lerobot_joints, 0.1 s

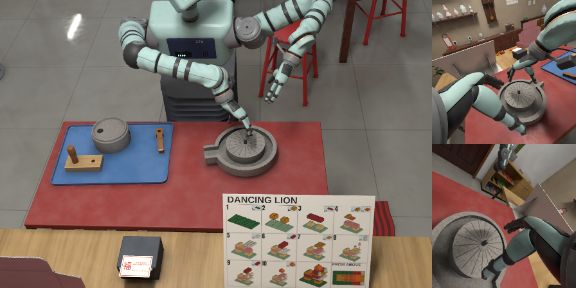R joints 127 18 -89 73 -110 58 -152, 543 206 135, 4 1 -100, 68 73 4, 81, tips 12 -11 103, 18 88 104, 3 90 105. L joints 77 128 -53 126 147 -47 35, 442 307 219, -3 -52 -86, -100 7 -1, 81, tips 13 10 103, 18 -89 104, 3 -89 105. Torso joints 130. Base. Camera 1807 285 1383, -69 -9 -72, -7 100 -6
{"right_j1.pos": 126.9, "right_j2.pos": 17.8, "right_j3.pos": -89.0, "right_j4.pos": 73.4, "right_j5.pos": -109.8, "right_j6.pos": 58.4, "right_j7.pos": -152.0, "right_grip.pos": 100, "right_thumb_x.pos": 12.5, "right_thumb_y.pos": -10.6, "right_thumb_z.pos": 103.2, "right_index_x.pos": 18.2, "right_index_y.pos": 88.5, "right_index_z.pos": 104.3, "right_middle_x.pos": 3.3, "right_middle_y.pos": 89.6, "right_middle_z.pos": 105.2, "left_j1.pos": 77.4, "left_j2.pos": 127.6, "left_j3.pos": -53.3, "left_j4.pos": 126.2, "left_j5.pos": 147.0, "left_j6.pos": -47.1, "left_j7.pos": 34.6, "left_grip.pos": 100, "left_thumb_x.pos": 12.7, "left_thumb_y.pos": 10.3, "left_thumb_z.pos": 103.3, "left_index_x.pos": 17.8, "left_index_y.pos": -89.0, "left_index_z.pos": 104.3, "left_middle_x.pos": 3.4, "left_middle_y.pos": -89.5, "left_middle_z.pos": 105.3, "t1.pos": 130.4, "forward.pos": 0.0, "left.pos": 0.0, "turn_left.pos": 0.0}

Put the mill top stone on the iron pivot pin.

{"right_j1.pos": 126.2, "right_j2.pos": 27.0, "right_j3.pos": -89.7, "right_j4.pos": 85.1, "right_j5.pos": -112.5, "right_j6.pos": 58.4, "right_j7.pos": -143.2, "right_grip.pos": 100, "right_thumb_x.pos": 12.6, "right_thumb_y.pos": -10.2, "right_thumb_z.pos": 103.1, "right_index_x.pos": 18.2, "right_index_y.pos": 88.7, "right_index_z.pos": 104.2, "right_middle_x.pos": 3.3, "right_middle_y.pos": 89.7, "right_middle_z.pos": 104.7, "left_j1.pos": 72.1, "left_j2.pos": 122.5, "left_j3.pos": -44.1, "left_j4.pos": 130.5, "left_j5.pos": 135.1, "left_j6.pos": -44.3, "left_j7.pos": 49.6, "left_grip.pos": 100, "left_thumb_x.pos": 12.7, "left_thumb_y.pos": 10.3, "left_thumb_z.pos": 103.3, "left_index_x.pos": 17.8, "left_index_y.pos": -89.0, "left_index_z.pos": 104.3, "left_middle_x.pos": 3.4, "left_middle_y.pos": -89.5, "left_middle_z.pos": 105.3, "t1.pos": 130.3, "forward.pos": 0.0, "left.pos": 0.0, "turn_left.pos": 0.0}
